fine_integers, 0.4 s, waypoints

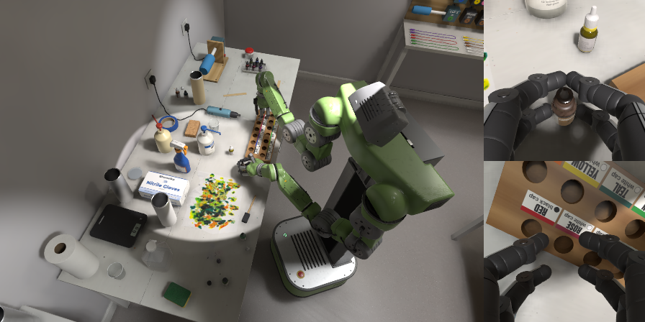R 171 -634 89, 0 0 -100, 0 100 0, 28, tips 18 -22 146, 18 22 147, -18 22 147, -18 -22 147. L 366 -365 47, 41 -70 -58, -87 -50 0, 0, tips 18 8 146, 18 -5 146, -18 -19 146, -18 18 146. Base. Camera 628 473 1328, -17 -55 -82, -96 28 1
17083,-63438,8864,3,-31400,-23,2760,1842,-2181,14638,1842,2179,14673,-1842,2179,14673,-1842,-2179,14673,36614,-36464,4661,21207,-12211,10909,0,1842,772,14587,1842,-534,14602,-1842,-1862,14632,-1842,1847,14638,0,0,0

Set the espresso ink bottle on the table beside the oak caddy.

17080,-63434,8862,2,-31397,-13,2820,1842,-2173,14647,1842,2248,14703,-1842,2248,14703,-1842,-2248,14703,36561,-36412,3903,21205,-12221,10879,0,1842,541,14489,1842,-334,14502,-1842,-1390,14481,-1842,1444,14536,-14,4,0
